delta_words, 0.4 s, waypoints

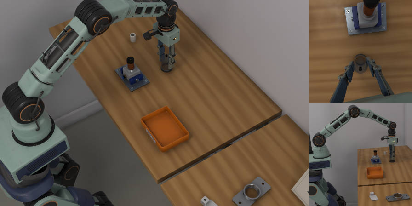R 0 1450 1400, -1 100 -1, -64 0 76, 46. Camera 1499, -3 78 63, 100 3 0

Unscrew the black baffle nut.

R left 1 down 1 tipaway 0 open 16
